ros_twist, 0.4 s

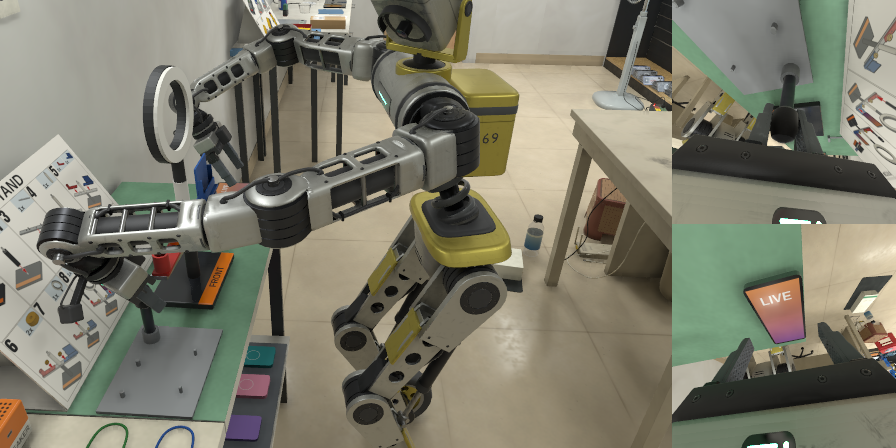R 424 -277 856, -49 7 -87, -15 -99 0, 90. L 540 253 884, -33 -37 -87, 75 -67 0, 30. Base. Camera 324 1006 1472, -11 -85 -52, -99 12 1

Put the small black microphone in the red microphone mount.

right_twist: {linear: {x: 0.000, y: 0.000, z: 0.000}, angular: {x: 0.00, y: 0.00, z: 0.00}}
right_gripper: {position: 0.090}
left_twist: {linear: {x: -0.001, y: 0.014, z: 0.132}, angular: {x: 0.00, y: 0.00, z: 0.09}}
left_gripper: {position: 0.000}
cmd_vel: {linear: {x: 0.000, y: 0.000}, angular: {z: 0.000}}
